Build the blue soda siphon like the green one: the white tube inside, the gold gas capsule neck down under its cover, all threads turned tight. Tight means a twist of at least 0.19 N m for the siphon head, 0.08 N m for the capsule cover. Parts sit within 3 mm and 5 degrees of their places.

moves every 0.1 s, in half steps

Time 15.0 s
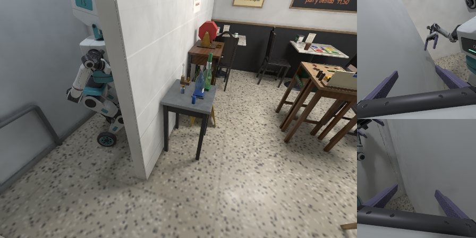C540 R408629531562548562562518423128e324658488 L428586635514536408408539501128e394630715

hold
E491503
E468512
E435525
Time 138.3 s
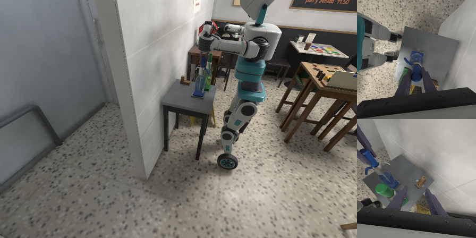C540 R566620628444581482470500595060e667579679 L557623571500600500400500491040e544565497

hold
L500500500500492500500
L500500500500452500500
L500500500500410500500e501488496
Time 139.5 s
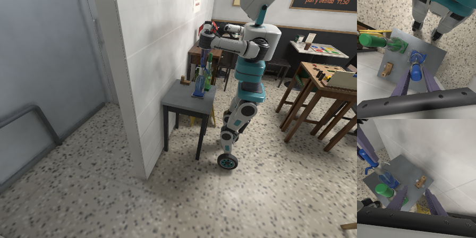C540 R566620628444581482470500595060e667580679 L557623571500600500535500406041e545561497

L500500500500388500500
L500500500500388500500
L500500500500388500500
L500500500500388500500
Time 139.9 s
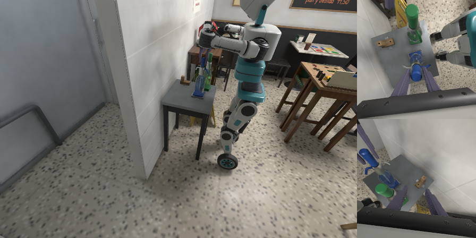C540 R566620628444581482470500595060e667580679 L557623571500600500594500465041e545560497

L500500500500386500500
L500500500500386500500
L500500500500388500500
L500500500500388500500
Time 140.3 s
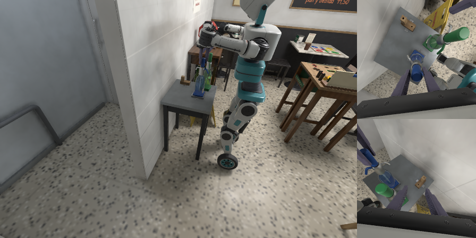C540 R566620628444581482470500595060e667580679 L557623571500600500588500548041e545558497

L500500500500388500500
L500500500500388500500
L500500500500388500500
L500500500500396500460
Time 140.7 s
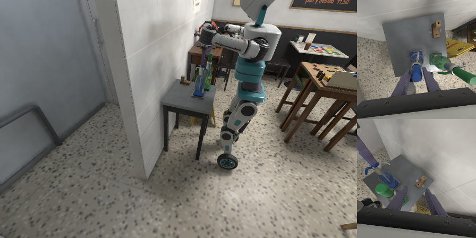C540 R566620628444581482470500595060e667580679 L557623571500600500522500598041e545556496

L500500500500436500460
L500500500498478501460
hold
L500500500500500500500
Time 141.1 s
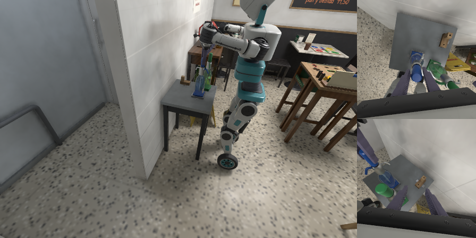C540 R566620628444581482470500595060e667580679 L557623571500600500493500600041e546554497

L500500500
hold
hold
L500500500500500500460
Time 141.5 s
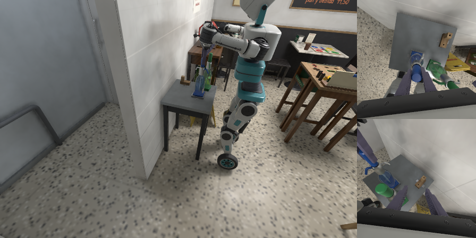C540 R566620628444581482470500595060e667580679 L557623571500600500493500600030e546555497

hold
L500500500500508500500
L500500500500548500500e499500503
L500500500500590500500
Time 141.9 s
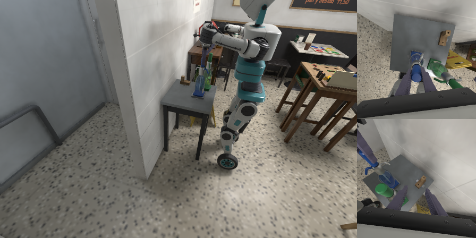C540 R566620628444581482470500595060e667579679 L557623571500600500508500600030e545555497

L500500500500608500500
L500500500500612500500
L500500500500612500500
L500500500502612499500
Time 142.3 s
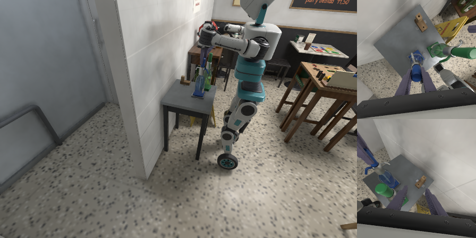C540 R566620628444581482470500595060e667579679 L557623571500600500580500561030e545557497

L499500498500612500500
L500500500500612500500
L500500500500612500500
L499500498500612500500
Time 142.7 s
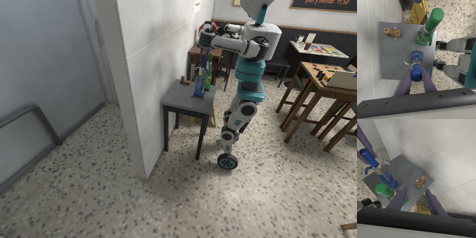C540 R566620628444581482470500595060e667579679 L557623571500600500598500480030e545560497

L499500498500612500500
L500500500500612500500
L500500500500612500500e500502500
L500500500500614500500
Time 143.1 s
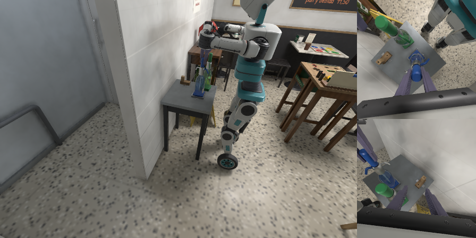C540 R566620628444581482470500595060e667579679 L557623571500600500550500413030e544561497

L499500498500614500500
L499500498500612500500
L500500500500612500500
L500500500500612500500
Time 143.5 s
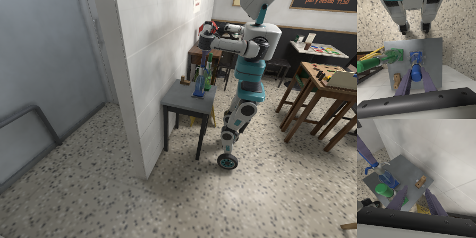C540 R566620628444581482470500595060e667579679 L557623571500600500467500406030e544563497

L498500501500612500500
L498500501500612500500
L500500500500612500500
L500500500500604500500
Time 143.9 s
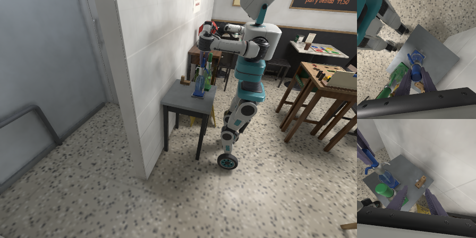C540 R566620628444581482470500595060e667579679 L557623571500600500407500463030e544565497

L500500500500566500500
hold
hold
L500500500500500500500
L500500500500500500512
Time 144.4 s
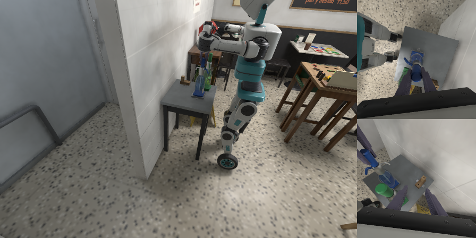C540 R566620628444581482470500595060e667579679 L557623571500600500400500491030e544565497

hold
hold
hold
L500500500500492500500
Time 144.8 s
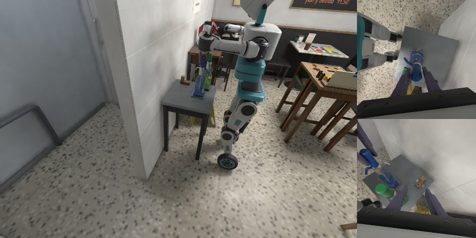C540 R566620628444581482470500595060e667579679 L557623571500600500400500490042e544565497

L500500500500454500500
L500500500500410500500
L500500500500392500500e501490502
L500500500500388500500
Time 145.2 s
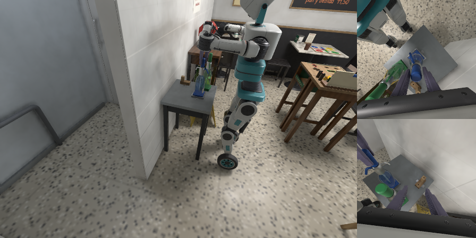C540 R566620628444581482470500595060e667579679 L557623571500600500427500431042e544564497

L500498500500388500500
L500500500499388498500
L500500500500388500500
L500500500500388500500
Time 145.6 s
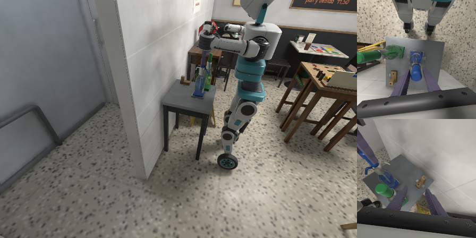C540 R566620628444581482470500595060e667578679 L557623571500600500504500400042e544563497

L500500500500388500500e501486497
L500500500500388500500
L500498500500388500500
L500500500500388500500
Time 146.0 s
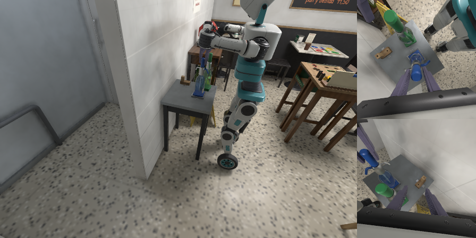C540 R566620628444581482470500595060e667579679 L557623571500600500578500437042e545560497

L500500500500388500500
L500500500500388500500
L500500500500388500500
L500500500500388500500
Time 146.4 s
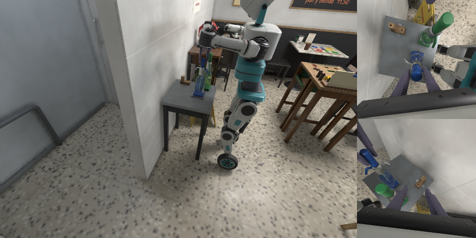C540 R566620628444581482470500595060e667579679 L557623571500600500599500517042e545559497

L500500500500388500500
L500500500500388500500
L500500500501388502500
L500500500500388500500
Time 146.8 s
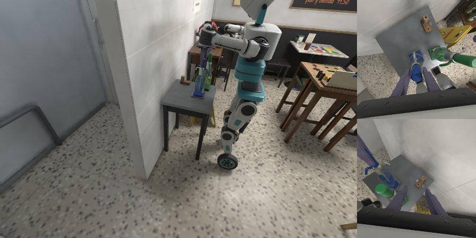C540 R566620628444581482470500595060e667579679 L557623571500600500552500585042e545557497

L500500500500388500500
L500500500500396500460
L500500500500436500460
L500500500500478500460
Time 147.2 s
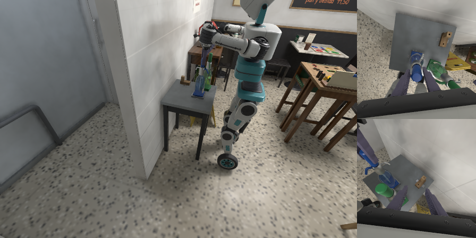C540 R566620628444581482470500595060e667579679 L557623571500600500495500600042e545555496

L500500500500496500500
L500500500500500500466
L500500500
L500500500500508500500
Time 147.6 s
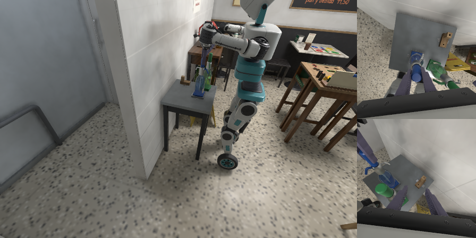C540 R566620628444581482470500595060e667579679 L557623571500600500495500600030e545555497

L500500500500548500500e500498500
L500500500500590500500
L500500500500608500500
L500500500500612500500
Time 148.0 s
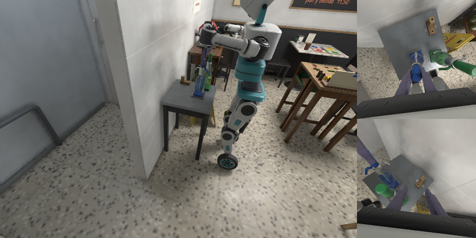C540 R566620628444581482470500595060e667579679 L557623571500600500557500582030e545556497

L500500500500612500500
L500500500500612500500
L500500500500612500500
L499500498500612500500
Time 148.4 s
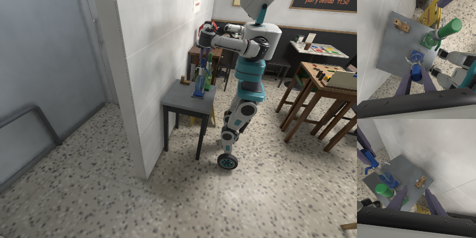C540 R566620628444581482470500595060e667579679 L557623571500600500599500511030e545559497

L499500498500612500500
L499500498500612500500
L500500500500612500500
L500500500500612500500
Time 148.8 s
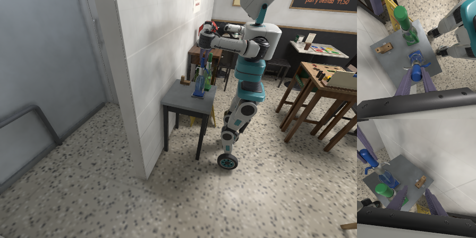C540 R566620628444581482470500595060e667579679 L557623571500600500574500433030e544561497

L500500500500612500500
L500500500500612500500
L500500500500612500500
L500500500500612500500
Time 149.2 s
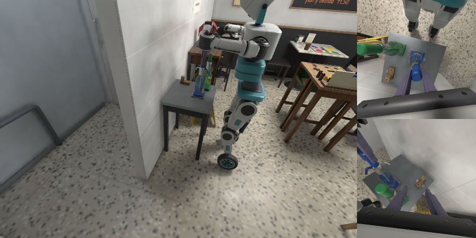C540 R566620628444581482470500595060e667579679 L557623571500600500498500400030e544563497

L500500500500612500500
L500500500500612500500
L500500500500612500500
L500500500500614500500
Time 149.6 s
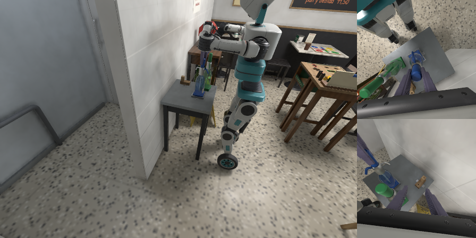C540 R566620628444581482470500595060e667579679 L557623571500600500426500433032e544564497

L500500500500618500500
L499500498500612500500
L499500498500572500500
hold
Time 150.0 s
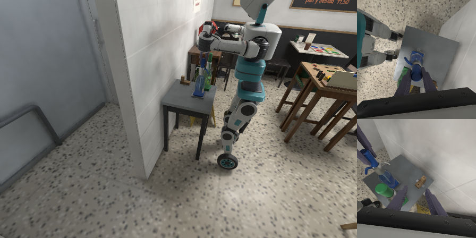C540 R566620628444581482470500595060e667579679 L557623571500600500401500488031e544565497

L500500500500510500500
hold
L500500500500506500529
hold
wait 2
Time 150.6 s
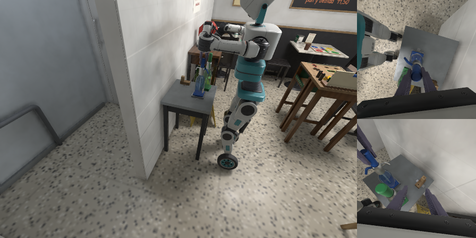C540 R566620628444581482470500595060e667579679 L557623571500600500401500489031e544565498

hold
hold
hold
hold
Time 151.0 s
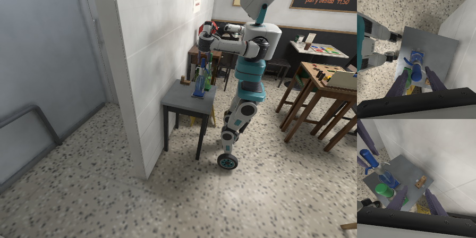C540 R566620628444581482470500595060e667579679 L557623571500600500400500491060e544565498

L500490500
L500478500
L500458500e503470501
L499440498500498500500
